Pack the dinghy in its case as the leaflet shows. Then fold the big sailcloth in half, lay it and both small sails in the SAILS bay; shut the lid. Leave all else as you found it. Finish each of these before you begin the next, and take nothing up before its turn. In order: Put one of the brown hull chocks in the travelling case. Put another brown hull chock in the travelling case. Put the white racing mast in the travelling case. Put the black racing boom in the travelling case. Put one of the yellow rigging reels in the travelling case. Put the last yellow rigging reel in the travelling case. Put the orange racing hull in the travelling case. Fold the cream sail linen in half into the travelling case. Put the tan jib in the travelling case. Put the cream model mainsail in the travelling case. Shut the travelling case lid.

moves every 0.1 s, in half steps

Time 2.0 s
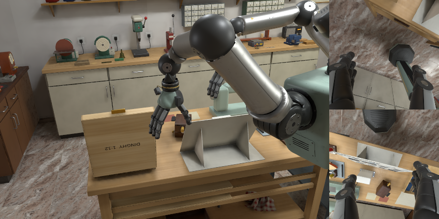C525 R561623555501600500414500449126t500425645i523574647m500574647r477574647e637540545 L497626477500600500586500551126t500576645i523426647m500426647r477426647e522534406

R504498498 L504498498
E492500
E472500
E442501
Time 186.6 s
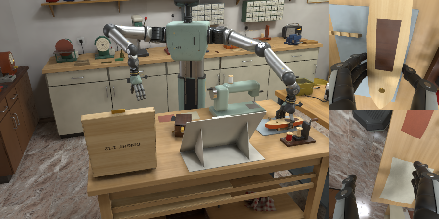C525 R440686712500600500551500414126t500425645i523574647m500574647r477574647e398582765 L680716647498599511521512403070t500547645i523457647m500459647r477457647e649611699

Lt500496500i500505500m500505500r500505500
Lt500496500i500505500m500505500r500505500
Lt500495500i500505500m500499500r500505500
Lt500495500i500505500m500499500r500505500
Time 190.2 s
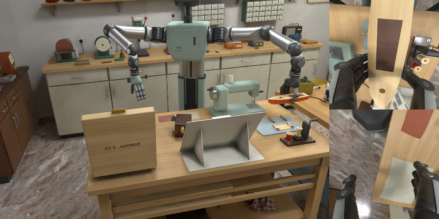C525 R440686712500600500551500414126t500425645i523574647m500574647r477574647e398582765 L680675647497599512522512403060t500541645i523464647m500464646r477464647e657587705

B504492500
B508483501
B511473501
B515465501
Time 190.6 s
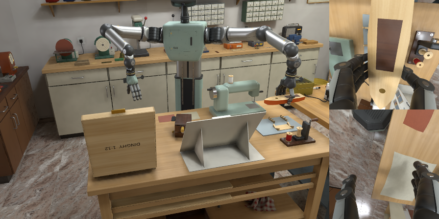C525 R431686711500600500551500414126t500425645i523574647m500574647r477574647e390582764 L671675645497599512522512403060t500541645i523464647m500464646r477464647e649587705

B518458501
L497496505500500498500 B521452501
L499498504 B523447502
B525443502
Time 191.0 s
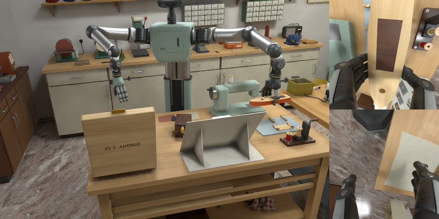C525 R407686706500600500552500414126t500425645i523574647m500574647r477574647e368582759 L647675643498599511522512403060t500541645i523464647m500464646r477464647e628587702

B527440502
B527439502
B527439502
B526439501
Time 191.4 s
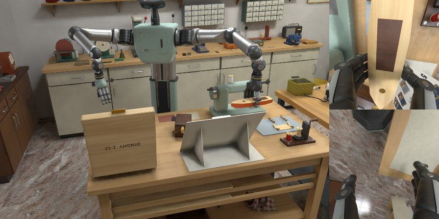C525 R378686701500600500552500415126t500425645i523574647m500574647r477574647e339582754 L619675638498599512523512403060t500541645i523464647m500464646r477464647e599587698

B525443501
B523447502
B521452502
B519458501
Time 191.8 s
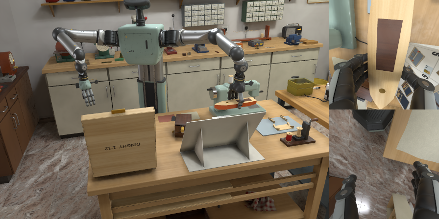C525 R356686697500600500552500415126t500425645i523574647m500574647r477574647e314582749 L597675635498599512523512403060t500541645i523464647m500464646r477464647e574587694

B515466501
B511474501
B508482500
B504491500
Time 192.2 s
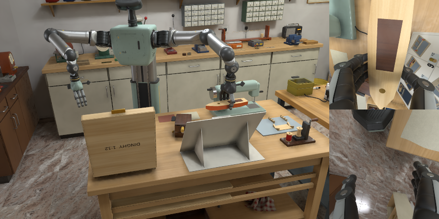C525 R343686694501600500553500415126t500425645i523574647m500574647r477574647e301582746 L584674633498599511523512403060t500541645i523464647m500464646r477464647e561587692

hold
hold
hold
hold
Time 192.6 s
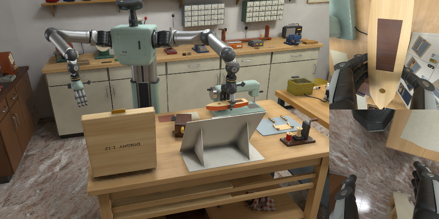C525 R344686694500600500553500415126t500425645i523574647m500574647r477574647e300582746 L585675633497599511523512404060t500541645i523464647m500464646r477464647e561587692

hold
hold
hold
hold
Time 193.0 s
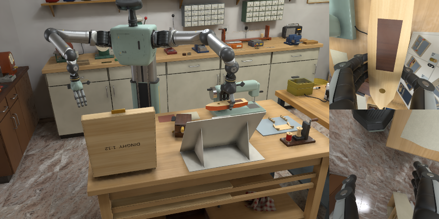C525 R343686694500600500553500415126t500425645i523574647m500574647r477574647e300582746 L584675633497599512523512403060t500541645i523464647m500464646r477464647e560587692

L493498504
L454500497
L415504493
L398506492
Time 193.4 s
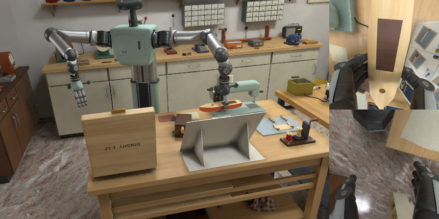C525 R343686694500600500553500415126t500425645i523574647m500574647r477574647e300582746 L572676632498599512523512403060t500541645i523464647m500464646r477464647e562587693

L398508492498502500500
L398510492
L398510492
L398508491e474490473
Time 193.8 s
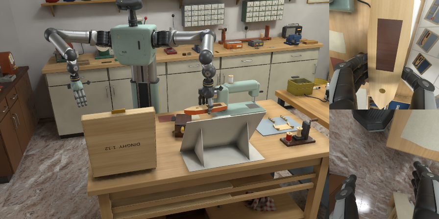C525 R343686694500600500553500415126t500425645i523574647m500574647r477574647e300582746 L550679629498599511523511403060t500541645i523464647m500464646r477464647e560587692

L398508491e469492468
L398506491e466496466
L398510492
L400510492498502500500
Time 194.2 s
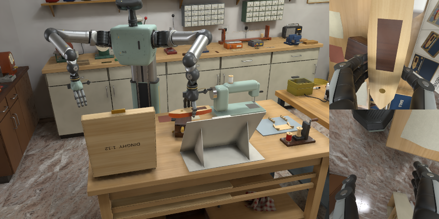C525 R343686694500600500553500415126t500425645i523574647m500574647r477574647e300582746 L527682626498599511523511403060t500541645i523464647m500464646r477464647e554586685

L402508492
L398508492
L398510492
L400510492
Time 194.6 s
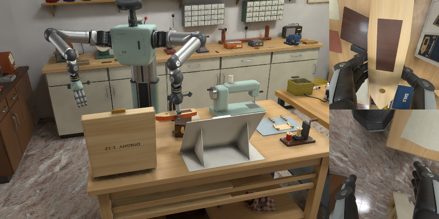C525 R343686694500600500553500415126t500425645i523574647m500574647r477574647e300582746 L508684624498599510522510403060t500541645i523464647m500464646r477464647e544587677

L400510490
L400508490500502502500e426504460
L400508492e423504463
L402508492e422506467
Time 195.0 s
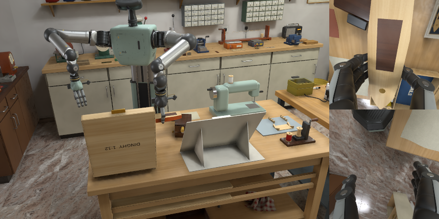C525 R343686694500600500553500415126t500425645i523574647m500574647r477574647e300582746 L483687621498599511521511403060t500541645i523464647m500464646r477464647e529588668

L402510492498500500500
L400510492
L400510492
L400510492
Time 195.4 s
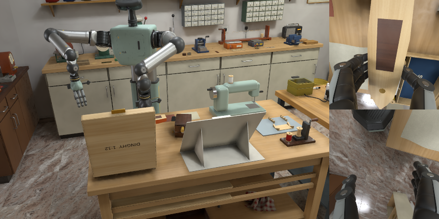C525 R343686694500600500553500415126t500425645i523574647m500574647r477574647e300582746 L461690618498599510521510403060t500541645i523464647m500464646r477464647e511591663

L402510492498502500500
L402510492
L404512491
L409522492
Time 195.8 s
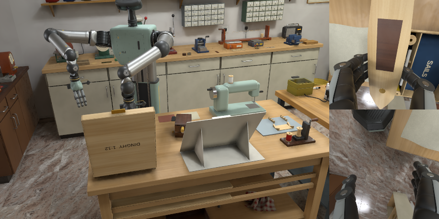C525 R343686694500600500553500415126t500425645i523574647m500574647r477574647e300582746 L438693616498600509520509403060t500541645i523464647m500464646r477464647e489595661

L419534494
L449546498
L476552501
L496534501
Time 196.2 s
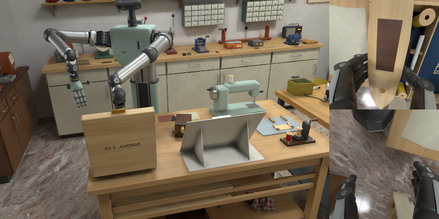C525 R343686694500600500553500415126t500425645i523574647m500574647r477574647e300582746 L428704615499600509520509403060t500541645i523464647m500464646r477464647e471604665

hold
hold
L503496504
L503498504
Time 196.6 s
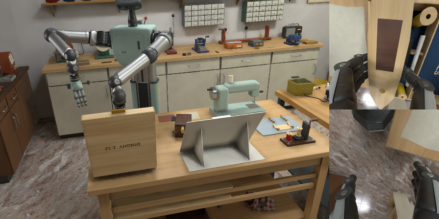C525 R343686694500600500553500415126t500425645i523574647m500574647r477574647e300582746 L428704614498600509520509402060t500541645i523464647m500464646r477464647e471605665

L503508504
L503518504
L501522504502500502500
L501520504
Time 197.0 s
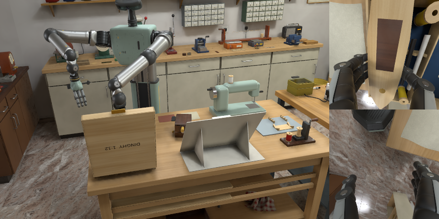C525 R343686694500600500553500415126t500425645i523574647m500574647r477574647e300582746 L428708614498599510520510403060t500541645i523464647m500464646r477464647e468608666

L503518504
L505516503
L505514503
L503512505
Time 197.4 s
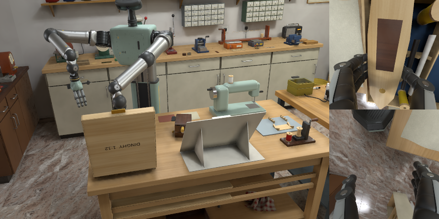C525 R343686694500600500553500415126t500425645i523574647m500574647r477574647e300582746 L428712614498599510520510403060t500541645i523464647m500464646r477464647e466611667

L503506505
hold
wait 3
L505498505
L507498507
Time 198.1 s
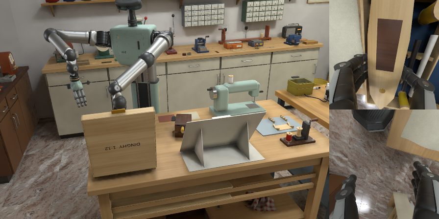C525 R343686694500600500553500415126t500425645i523574647m500574647r477574647e300582746 L428713614498600510520510403060t500541645i523464647m500464646r477464647e465612668

L507498507
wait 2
Lt500491499i500505500m500505500r500505500
Lt500499500i500501500m500501500r500501500
Lt500501500i500499500m500499500r500499500
L505498503
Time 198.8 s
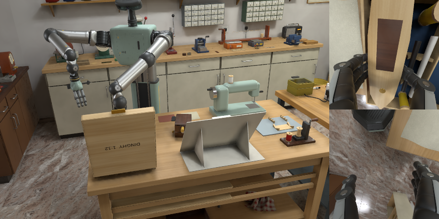C525 R343686694500600500553500415126t500425645i523574647m500574647r477574647e300582746 L428713614498599510520510403063t500543645i523463647m500462647r477463647e466612667

Lt500501500i500499500m500499500r500499500
Li500499500m500499500r500499500
Lt500505500i500495500m500495500r500495500
Lt500508500i500490500m500490500r500490500
hold
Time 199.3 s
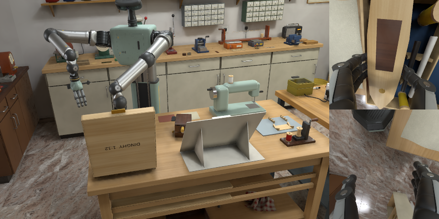C525 R343686694500600500553500415126t500425645i523574647m500574647r477574647e300582746 L428713614498599510520510403071t500546645i523458647m500458647r477458647e466612667

L503498505t500504500m500494500
Lt500501500i500494500m500495500r500495500
Lm500495500
Li500494500m500494500r500495500
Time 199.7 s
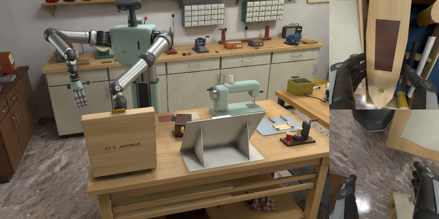C525 R343686694500600500553500415126t500425645i523574647m500574647r477574647e300582746 L429713614498600509520510403077t500550645i523455647m500455647r477455647e466612667

Li500493500r500494500
R523498501500494500500t500503500i500497500m500497500r500497500 L502490510i500493499m500494500r500494499
R563496499500484500500t500506500i500494500m500494500r500494500 L502470510i500492499m500493499r500494499
R596492499500476502500t500509500i500491500m500491500r500491500 L505452505i500497500m500498500r500498500
